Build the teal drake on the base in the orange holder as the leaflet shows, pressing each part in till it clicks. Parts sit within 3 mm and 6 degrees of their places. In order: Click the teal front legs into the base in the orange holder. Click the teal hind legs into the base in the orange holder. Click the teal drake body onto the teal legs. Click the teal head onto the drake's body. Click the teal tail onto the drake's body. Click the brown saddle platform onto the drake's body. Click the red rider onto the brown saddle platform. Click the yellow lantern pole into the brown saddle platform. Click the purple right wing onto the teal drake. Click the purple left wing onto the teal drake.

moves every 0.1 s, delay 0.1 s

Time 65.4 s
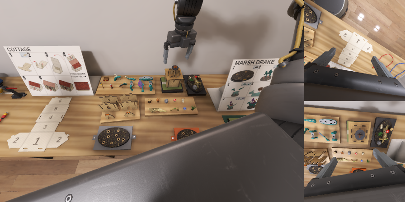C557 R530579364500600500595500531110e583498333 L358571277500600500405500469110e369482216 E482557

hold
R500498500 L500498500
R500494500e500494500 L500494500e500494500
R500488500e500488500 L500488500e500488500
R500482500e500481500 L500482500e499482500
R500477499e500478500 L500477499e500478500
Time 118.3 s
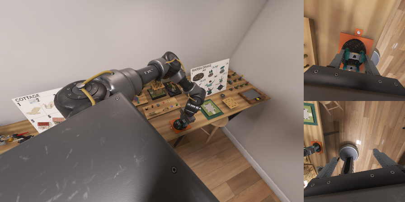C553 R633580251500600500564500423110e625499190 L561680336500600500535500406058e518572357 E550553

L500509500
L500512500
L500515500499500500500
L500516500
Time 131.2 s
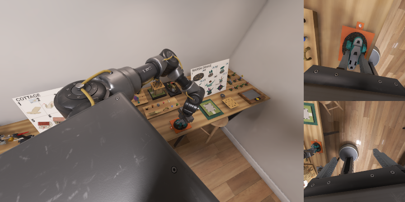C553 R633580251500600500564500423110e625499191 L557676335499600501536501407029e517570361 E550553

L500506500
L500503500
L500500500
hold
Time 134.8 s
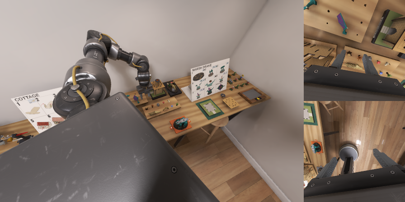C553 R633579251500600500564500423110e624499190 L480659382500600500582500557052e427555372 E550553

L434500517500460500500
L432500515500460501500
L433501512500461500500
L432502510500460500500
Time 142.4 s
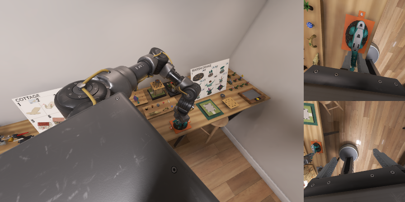C553 R633580251500600500564500423110e625499190 L547667330501600499536499407018e505571366 E550553

L500502500
hold
hold
hold
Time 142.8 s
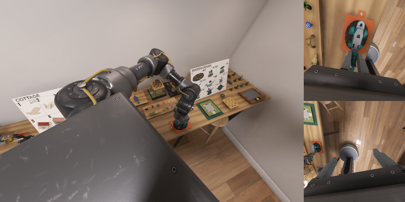C553 R633580251500600500564500423110e625499190 L546668331501600499536499407018e505572366 E550553

L500501500
L500502500501500501500
L500503500
L500504500
L500505500
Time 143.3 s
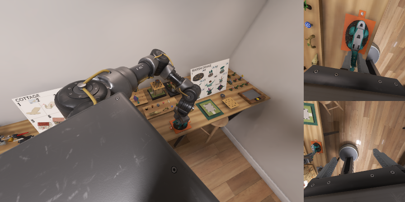C553 R633580251500600500564500423110e624499190 L546669331500600500536500407018e505572366 E550553

L500507500
L500508500
L500510500
L500510500
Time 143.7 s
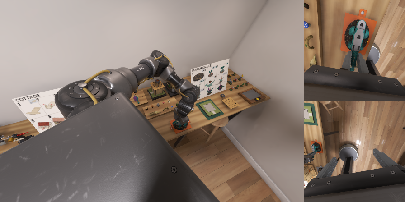C553 R633580251500600500564500423110e625499191 L547671331500600500536500407018e506574365 E550553

L500513500
L500513500
L500512500
L500509500
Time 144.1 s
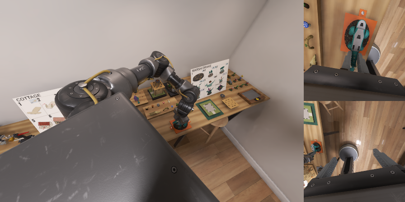C553 R633580251500600500564500423110e625499191 L547671332500600501536501407018e506574366 E550553

L500505500
L500502500
L500499500
hold
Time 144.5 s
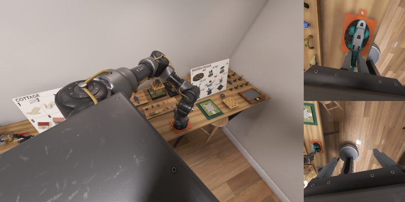C553 R633580251500600500564500423110e625499190 L546671331500600500536500407018e505574365 E550553

hold
hold
L500499500500500499522
hold
hold
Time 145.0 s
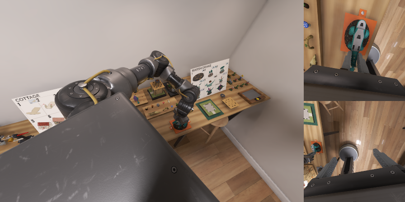C553 R633580251500600500564500423110e625499190 L547671331501600500536500407029e505574365 E550553

hold
hold
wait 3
L500498500500500500504
L500494500
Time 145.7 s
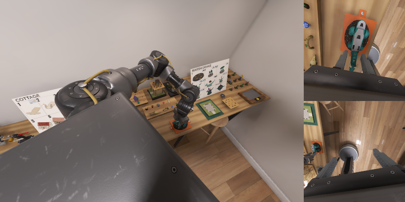C553 R633580251500600500564500423110e625499190 L547671331501600500536500407040e505574365 E550553

L500484500
L498474500500499500500
L495464503500496500500e497471508
L488460507500492501500e493460511
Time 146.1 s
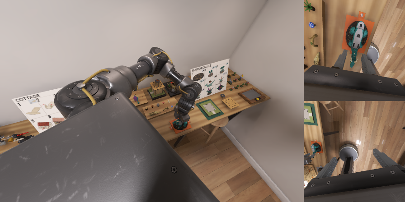C553 R633580251500600500564500423110e624499190 L546663331501600500537500407044e505570367 E550553

L478463515500483501500e480462515
L467471523499473500500e463474518
L456483529499464500500
L449493534499458500500
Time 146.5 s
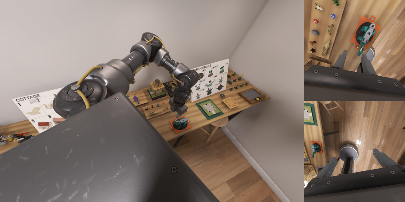C553 R633580251500600500564500423110e624499191 L534649339501600500566499425044e491556375 E550553

L446500537500455500500
L446505537500454501500
L447507536500454501500
L448507535500454501500e435501500
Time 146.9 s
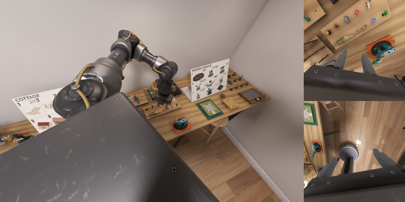C553 R633580251500600500564500423110e625499190 L513650354501600500598499479044e464557379 E550553

L447507536500454500500e434497496
L446507537500453500500
L446508536500454500500
L447507536500454500500
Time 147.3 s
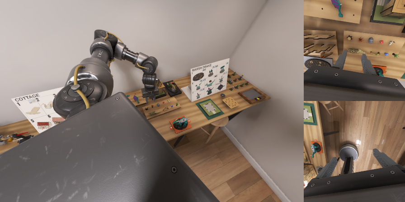C553 R633579251500600500564500423110e624499190 L492652368501600500591500542044e438555376 E550553

L446508536500454500500
L447507537500453500500
L447507536500454501500
L448508536500454501500
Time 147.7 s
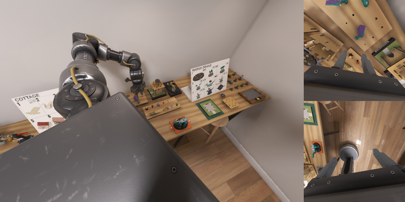C553 R633579251500600500564500423110e624499190 L470656383500600500547500589044e420555369 E550553

L448510535500455500500
L448513535501456500500
L453516532501461500500
L459517528500467501500
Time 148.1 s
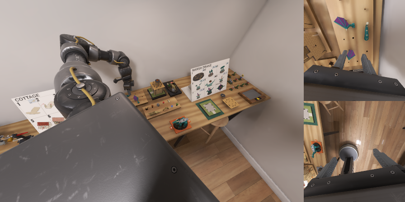C553 R633579251500600500564500423110e625499190 L450661397500600500488500599044e412555365 E550553

L470517521500476501500
L479515514500485500500
L489511508501493500500
L494507504
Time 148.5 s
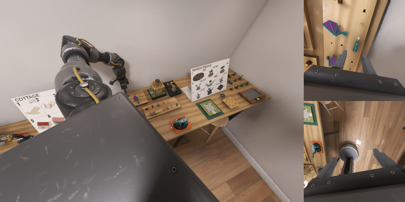C553 R633580251500600500564500423110e624499190 L440667403500600499464501593044e413557365 E550553

hold
hold
hold
hold
hold
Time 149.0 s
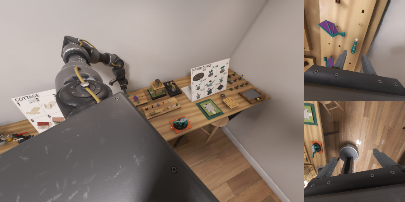C553 R633580251500600500564500423110e624499190 L440668404500600500464500593044e413557365 E550553

L500502500
L500505499
L501511499
L501517499e511504506
L501524500
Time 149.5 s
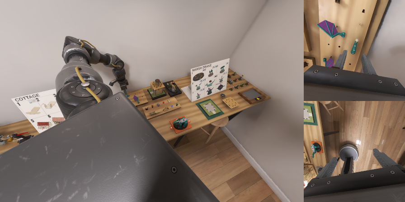C553 R633580251500600500564500423110e625499190 L440671404500600500464500593044e415559367 E550553

L501526500
L501525499
L500520499
L500513500
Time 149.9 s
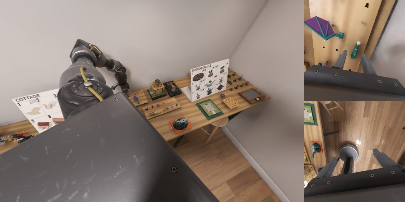C553 R633580251500600500564500423110e625499190 L440682403500600500464500593044e421564369 E550553

L500507500
L500503500
hold
hold
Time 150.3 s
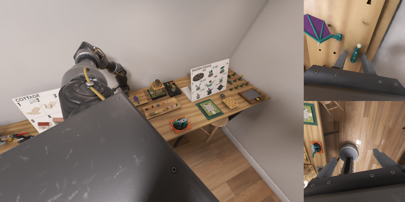C553 R633580251500600500564500423110e625499190 L440684403500600500464500593044e422565369 E550553

L500500500500501500460
L500500500500501500460
L500500500500500500460
hold
